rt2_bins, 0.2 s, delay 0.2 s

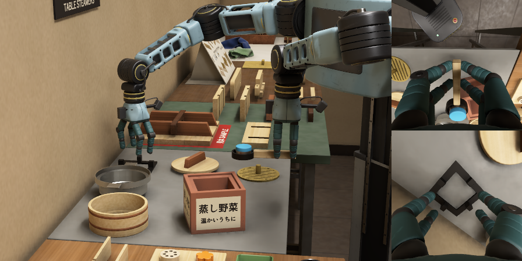R 479 -421 915, 0 1 -100, -16 99 1, 70, tips 19 -43 131, 19 43 131, -19 43 131, -19 -43 131. L 288 41 1001, 0 -1 -100, 59 81 -1, 8, tips 19 12 130, 19 -12 131, -19 -12 131, -19 12 131. Base. Camera 1153 1245 1471, -44 -85 -27, -89 46 -1

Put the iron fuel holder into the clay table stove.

0 128 128 128 128 128 128 95 128 128 128 128 128 128 128 128 128 128 128 128 128 138 98 127 128 130 255 128 128 128 128 128 128 128 128 128 128 128 128 128 128 128
